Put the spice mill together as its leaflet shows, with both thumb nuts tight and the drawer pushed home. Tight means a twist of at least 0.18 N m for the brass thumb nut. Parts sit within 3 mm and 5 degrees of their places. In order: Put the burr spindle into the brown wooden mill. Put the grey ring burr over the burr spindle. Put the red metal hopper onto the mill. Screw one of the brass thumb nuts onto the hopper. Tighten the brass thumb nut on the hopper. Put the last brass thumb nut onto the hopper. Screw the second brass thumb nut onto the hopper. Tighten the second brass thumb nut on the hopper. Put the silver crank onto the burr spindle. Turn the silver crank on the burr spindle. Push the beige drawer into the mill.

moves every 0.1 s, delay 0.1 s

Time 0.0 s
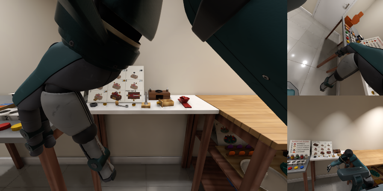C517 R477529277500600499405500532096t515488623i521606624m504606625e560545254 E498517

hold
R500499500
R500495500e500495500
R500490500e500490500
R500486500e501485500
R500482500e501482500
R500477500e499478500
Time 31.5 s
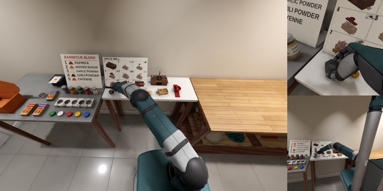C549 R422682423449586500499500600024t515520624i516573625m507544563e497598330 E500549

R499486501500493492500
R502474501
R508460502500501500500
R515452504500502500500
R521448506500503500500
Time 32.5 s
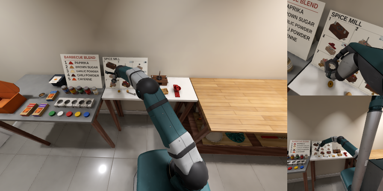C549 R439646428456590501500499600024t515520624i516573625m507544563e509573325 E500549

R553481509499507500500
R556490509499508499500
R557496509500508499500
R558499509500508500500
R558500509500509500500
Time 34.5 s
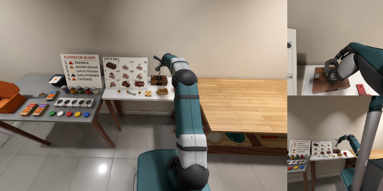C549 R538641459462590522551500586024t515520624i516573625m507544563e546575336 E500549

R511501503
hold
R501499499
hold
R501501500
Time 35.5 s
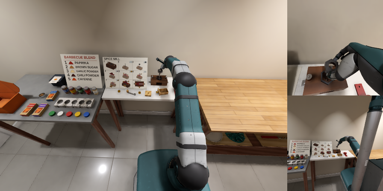C549 R542651460463591520552503585024t516520624i516573625m507545563e547581339 E500549

R500527500
R500522500
R500517500t500515497
R500509499
hold
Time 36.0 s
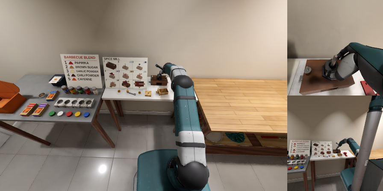C549 R542663460463591520552503585024t516520624i515573625m507545562e547585341 E500549

hold
hold
hold
R500501500500499499500
R500502500500498498500
R500503500
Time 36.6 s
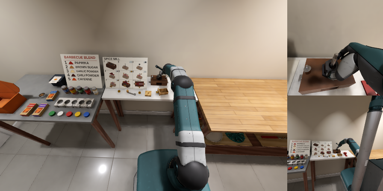C549 R542664460463591520552502586024t516520624i515573625m507545562e547585341 E500549

R500503500
R500503500
R500503500
R500503500
R500503500
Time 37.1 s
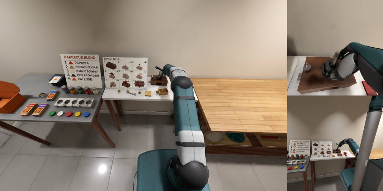C549 R542666460464591519551502586024t516520624i515573625m507545562e547587341 E500549

R500502500
hold
hold
Rt500511498i501488498
Rt500504500i500496500
Rt500499500i500501500
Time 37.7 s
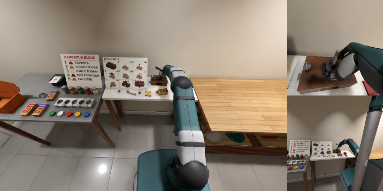C549 R542667460464591519551502586025t516519624i515574626m507545562e547587342 E500549

Rt500497500i500503500
Rt500495500i500505500
Rt500493500i500507500m500499505
Rt500495500m500498507
Rm500498508
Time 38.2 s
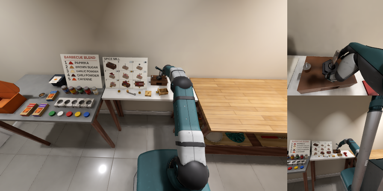C549 R542666460464591519551502586035t515512624i515581626m507544566e547587342 E500549

Rm500500506
Rm500501505
hold
hold
R500491500
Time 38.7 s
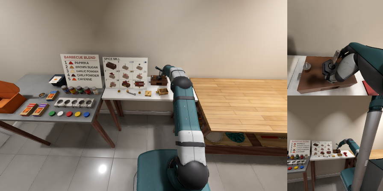C549 R542667460464591519551502586037t515511624i515582626m507544574e547587342 E500549

R500480500
R500470500
R500467499
R500466500
R500468500
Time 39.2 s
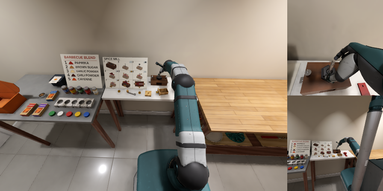C549 R542653460464591519551502586037t515511624i515582626m507544574e547581339 E500549

R500472500
R500476500
R499481500
R499485500
R500491500
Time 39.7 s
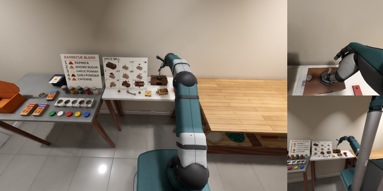C549 R542641460464591519551502586037t515511624i515582626m507544574e547577337 E500549

hold
hold
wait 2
Rt500498500i501503500m499500504
Rt500490501i502511501m499501521
Rt500482500i505519500m498522542
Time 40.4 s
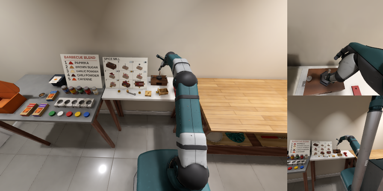C549 R542640460464591519551502586042t515508625i516587626m506543581e547577337 E500549

Rt500480498i505518498m498555544
Rt500486498i504511498m499553528
Rm500538508
Ri501504499m500518500
hold
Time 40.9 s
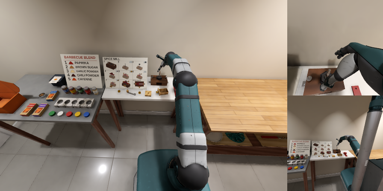C549 R542640460464591519551502586096t515488623i521604625m504601626e547577337 E500549

hold
R501500500495502502500t500510501i500495501m500494499
R504500499489506504500t500517501i500485501m500488499
R513500494483510506500t500515501i500486501m500488500
R523500486481512507500t500513500i500489500m500487501
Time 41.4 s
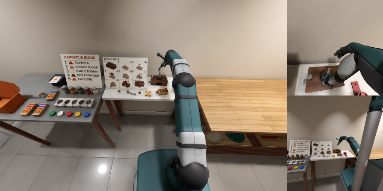C549 R544640459460591510557516581076t515502624i521592626m504596625e548584340 E500549

R533500476483514506500t500513500i500489500m500487501
R541500470486514505500t500513500i500489500m500488500
R544499467489513504500t500512500i500489500m500488500
R545500467490512503500t500510500i500488500m500488500
R546502467490513503500t500509500i500488500m500487500
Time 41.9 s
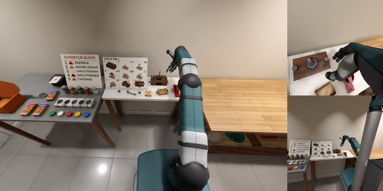C549 R563640445453588499571539559041t515520624i521575626m504576626e556580337 E500549

R546505467489513504500t500509500i500487500m500487500
R544513468489513504500t500510500i500493500m500489500
R541521470489513504500t500503500i500493500
R536529474490512504500t500504500
R531533478491511504500t500501499i500497499m500498499
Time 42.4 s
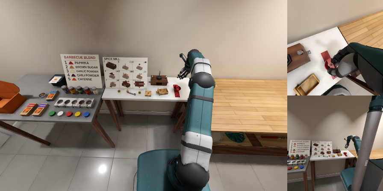C549 R584648429446584495579552533016t515530625i521562626m504561626e566577334 E500549

R525533482492510503500t500507498i500495498m500497499
R521531484492508503500t500502500i500500499m500500499
R517527487494507502500i500501500m500501500
R515524489495506502500i500502501
R512519492496505502500
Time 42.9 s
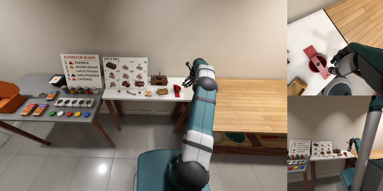C549 R594663421441581493580559514012t515533624i521560625m504561625e572585336 E500549

R509514494497503501500
R505508496498502501500
R502502498
hold
hold
B501500500
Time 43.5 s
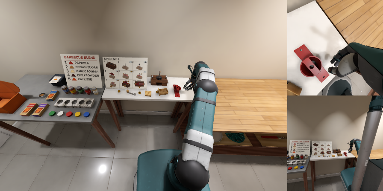C549 R597667420440580492579560510013t515533624i521561625m504561625e574588336 E500549

B510500500
B523500500
B533500500
B532500500
B519500500
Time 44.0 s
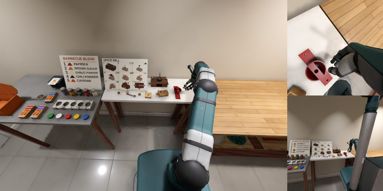C549 R597667419440580492579560510013t515533624i521561625m504561625e574588337 E500549

hold
hold
hold
hold
hold
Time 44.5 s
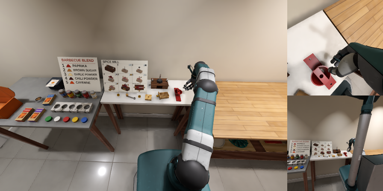C549 R597667420440580492579560510013t515533624i521561625m504561625e574588336 E500549

hold
R496508499500498500500
R492517499500497500500
R490521499500497500500
R491518499500497500500
